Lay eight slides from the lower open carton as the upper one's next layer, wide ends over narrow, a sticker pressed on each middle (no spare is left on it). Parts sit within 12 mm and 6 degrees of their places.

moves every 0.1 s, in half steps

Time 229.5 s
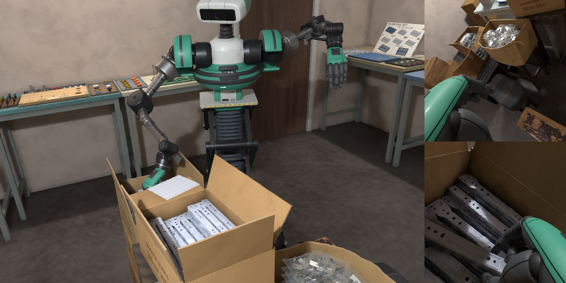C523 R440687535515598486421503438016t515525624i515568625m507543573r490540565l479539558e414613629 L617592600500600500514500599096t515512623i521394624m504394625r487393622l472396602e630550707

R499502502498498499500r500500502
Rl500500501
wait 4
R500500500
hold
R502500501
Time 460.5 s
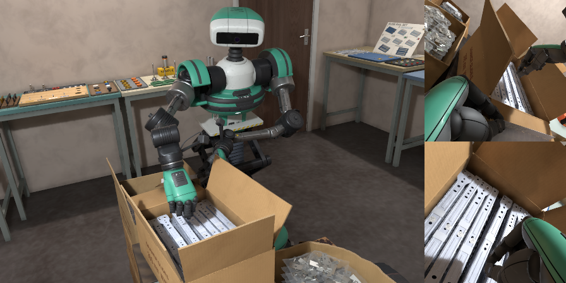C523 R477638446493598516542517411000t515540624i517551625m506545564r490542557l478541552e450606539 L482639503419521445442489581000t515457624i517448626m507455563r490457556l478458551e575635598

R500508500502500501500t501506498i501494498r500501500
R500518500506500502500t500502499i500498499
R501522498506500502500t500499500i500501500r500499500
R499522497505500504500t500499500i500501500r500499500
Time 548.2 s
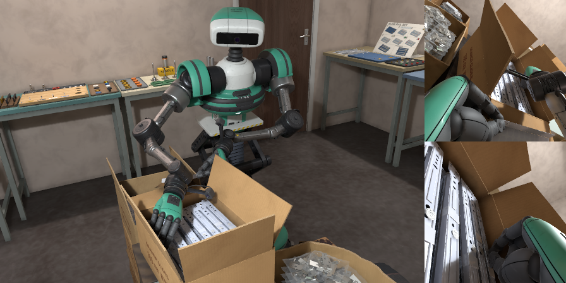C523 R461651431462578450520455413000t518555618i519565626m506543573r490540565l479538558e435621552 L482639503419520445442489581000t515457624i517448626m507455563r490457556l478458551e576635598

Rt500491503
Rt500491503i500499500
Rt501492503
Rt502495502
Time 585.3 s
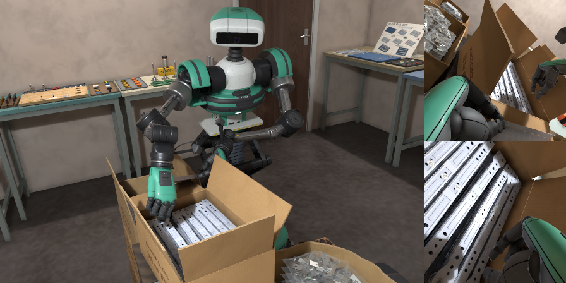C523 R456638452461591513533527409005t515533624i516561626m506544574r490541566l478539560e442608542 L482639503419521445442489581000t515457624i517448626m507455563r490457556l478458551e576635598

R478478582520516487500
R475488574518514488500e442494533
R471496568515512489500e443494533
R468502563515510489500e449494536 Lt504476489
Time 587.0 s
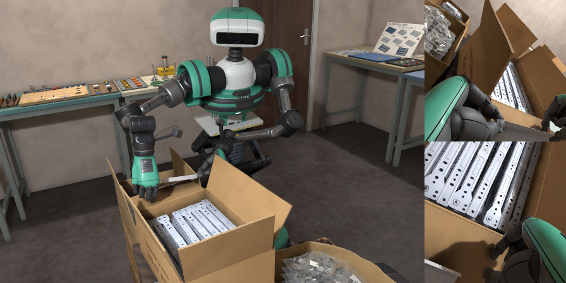C523 R446641479479591536524540412005t515533624i515561626m506544574r490541566l478539560e418605559 L482639503419521445442489581000t515457624i517448626m507455563r490457556l478458551e576635598

hold
hold
R501500498
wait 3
R500500500
R501502498
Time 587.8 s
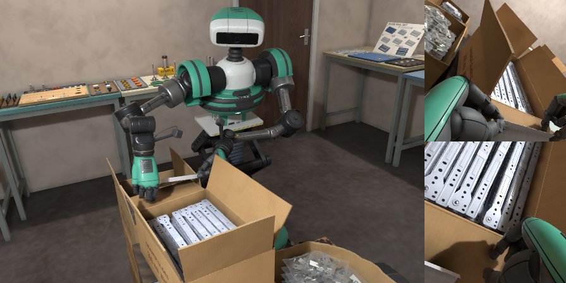C523 R446641479479591536523540411005t515533624i515561626m506544574r490541566l478539560e419605559 L482639503419521445442489581000t515457624i517448626m507455563r490457556l478458551e576635598

hold
hold
Ri500501500
hold
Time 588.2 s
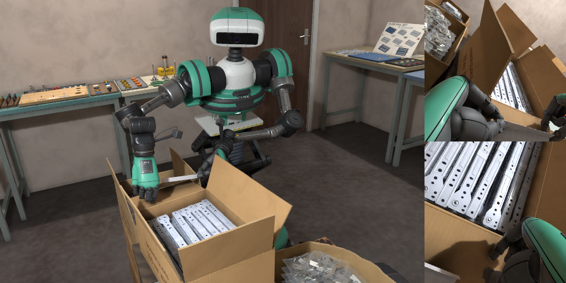C523 R446641479479591536523540412004t515533624i516560626m506544574r490541566l478539560e419605559 L482639503419521445442489581000t515457624i517448626m507455563r490457556l478458551e576635598

hold
R500500500494500498500
R501500498488500497500
R499500497484500496500
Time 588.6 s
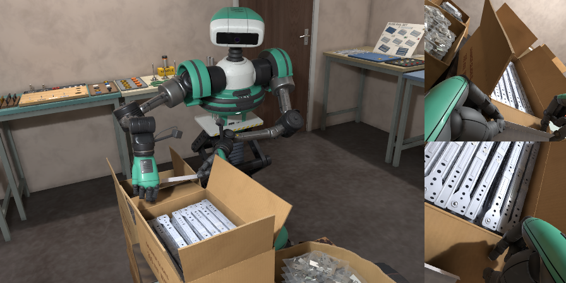C523 R447642479480593532524536410004t515533624i516560625m506544574r490541566l478539560e417604560 L482639503419521445442489581000t515457624i517448626m507455563r490457556l478458551e576635598

R500498496483500495500i499502500
R500498496481500494500
R500500496481500494500
R501498496479500494500
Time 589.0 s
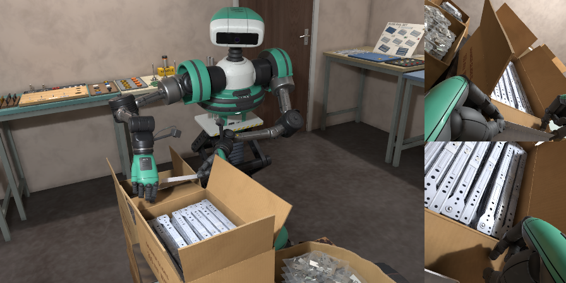C523 R447642477483596521525525407004t515533624i516560625m506544575r490541566l478539560e411596566 L482639503419520445442489581000t515457624i517448626m507455563r490457556l478458551e576635598

R503498497479500494500
R503498497486500497500
hold
Ri500500501
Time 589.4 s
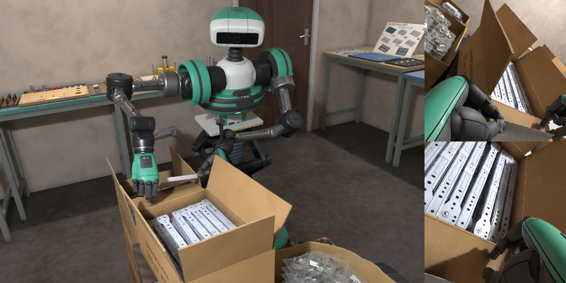C523 R447642477486598510526514404005t515533624i515561625m506544575r490541566l478539560e409579570 L483639504419520445442489581000t515457624i517448626m507455563r490457556l478458551e576635598

hold
hold
R499500502i500501500
hold
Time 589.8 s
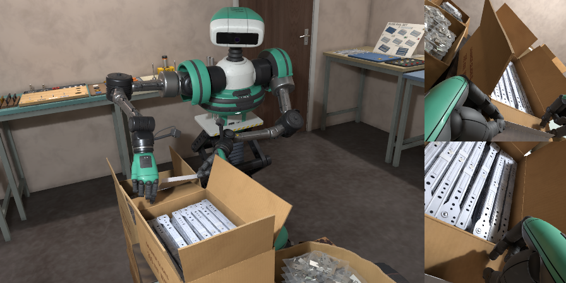C523 R447642477486599510526514404004t515533624i516561626m506544574r490541566l478539560e409579570 L482639503419520445442489581000t515457624i517448626m507455563r490457556l478458551e576635598

Rt500498500i500502499
R500500500498500499500t500493500i499509499
R499498502496500499500t500492500i499511499
R500498500494500498500i499510500
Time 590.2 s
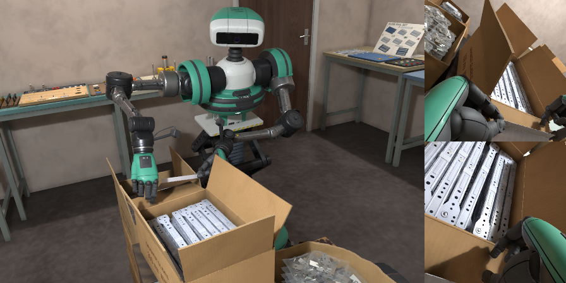C523 R447642477487599509526512404012t515527624i515566624m506544574r490541566l478539560e409577570 L482639503419521445442489581000t515457624i517448626m507455563r490457556l478458551e575635598

R498498499494500500500i499507501
R498500499494500500500
R497500501494500498500
R499500502494500498500
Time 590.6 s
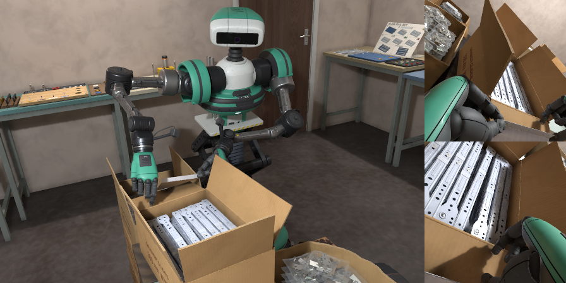C523 R447642477488599505526508404017t515525624i515571625m506544574r490541566l478539560e409573572 L482639503419520445442489581000t515457624i517448626m507455563r490457556l478458551e576635598

R500500500494500498500
R500500500
Ri500500501
hold
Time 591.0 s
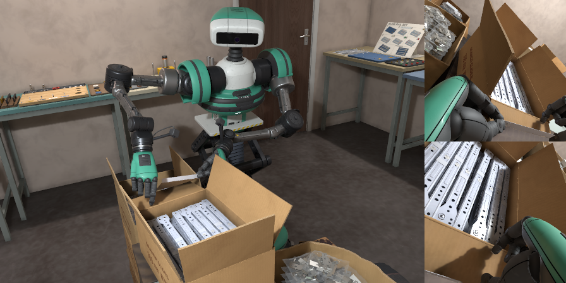C523 R447642477489599502526505404018t515525624i515572625m506544574r490541566l478539560e409572573 L482639503419521445442489581000t515457624i517448626m507455563r490457556l478458551e576635598

hold
Ri500499500
Ri500498500
hold
R498494506504500501500i500498499
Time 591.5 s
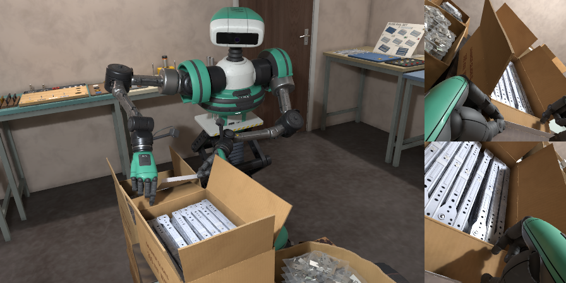C523 R447642477489599502526505404018t515524624i515571626m506544574r490541566l478539560e409572573 L482639503419521445442489581000t515457624i517448626m507455563r490457556l478458551e576635598

R495488513507500503500i500498499
R491486522514500503500
R490490530517500505500
R487492532519500506500
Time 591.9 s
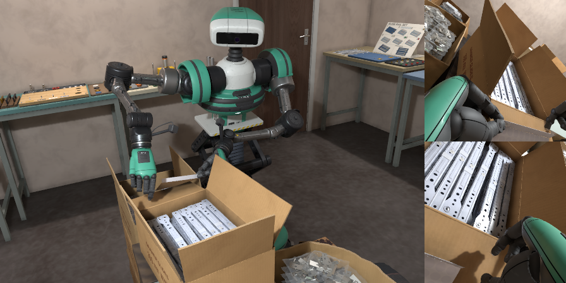C523 R445640481486598511526514404017t515524624i515569625m506544574r490541566l478539560e409569574 L482639503419520445442489581000t515457624i517448626m507455563r490457556l478458551e576635598

R487494532519500506500
R492496520514500503500
hold
hold
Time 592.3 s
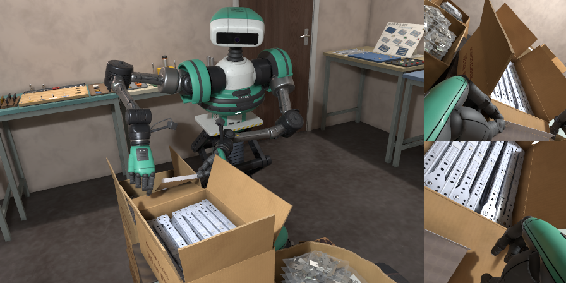C523 R443639486484597520525524406017t515524624i515569625m506544574r490541566l478539560e409568574 L482639503419521445442489581000t515457624i517448626m507455563r490457556l478458551e576635598

hold
Rt499504501i501503500
Rt499510498
Rt500512497i501503500
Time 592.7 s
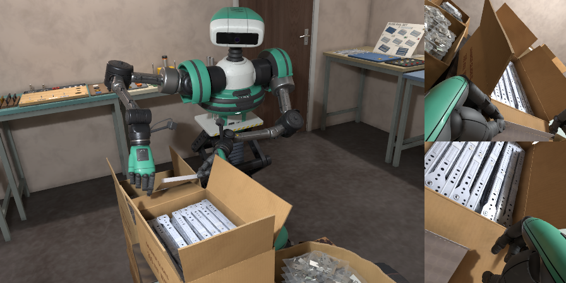C523 R443639486484597520525524406012t514531624i516571625m506544574r490541566l478539560e409568574 L482639503419521445442489581000t515457624i517448626m507455563r490457556l478458551e576635598

Rt501512497i501503500
Rt502511496i501504500
Rt502511496i501504500
Rt503511495i502504500
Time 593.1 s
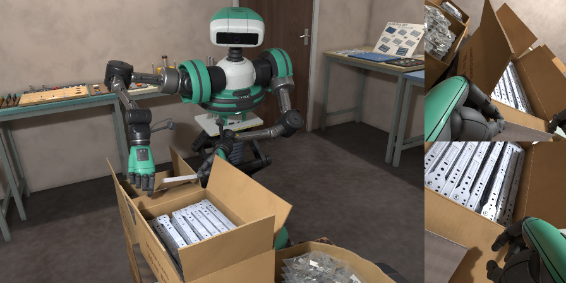C523 R443639486484597520525524406000t516544619i517576625m506544574r490541566l478539560e409568574 L482639503419521445442489581000t515457624i517448626m507455563r490457556l478458551e576635598

Rt503510495i502504500
Rt502509496i502504500
Rt501507497i502504500
Rt501506498i502503500
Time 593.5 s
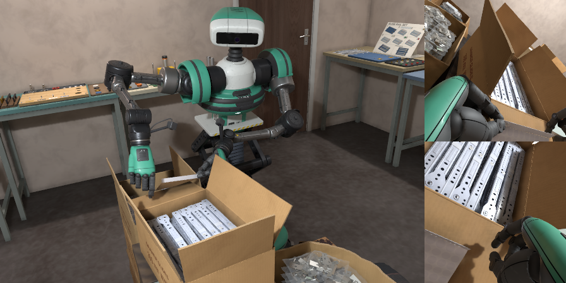C523 R443639486484597520525524406000t519555614i520580625m506544574r490541566l478539560e409568574 L482639503419521445442489581000t515457624i517448626m507455563r490457556l478458551e576635598

Rt501505498
Rt501505498
Rt501505498
Rt501504498
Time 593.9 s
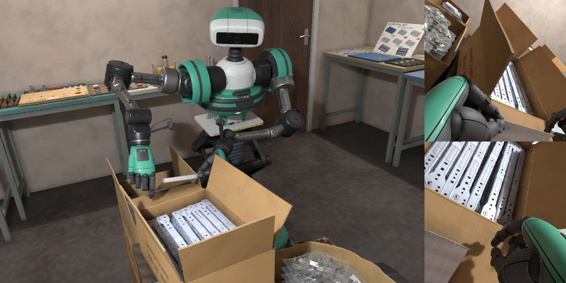C523 R443639486484597520525524406000t520561612i521581625m506544574r490541566l478539560e409568574 L482639503419521445442489581000t515457624i517448626m507455563r490457556l478458551e576635598

Rt501504498
Rt501504498
Rt501504498
Rt501504498
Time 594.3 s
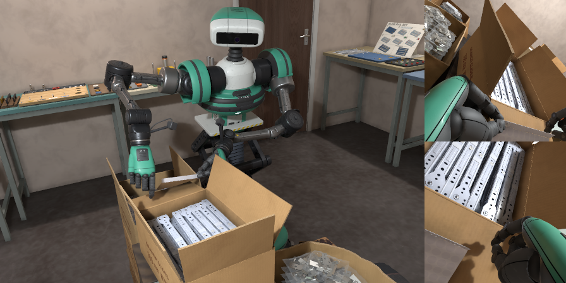C523 R443639486484597520525524406000t521565610i521581625m506544574r490541566l478539560e409568574 L482639503419521445442489581000t515457624i517448626m507455563r490457556l478458551e576635598

Rt500504498
Rt500504498
Rt500504498
Rt501503497
Rt501503497
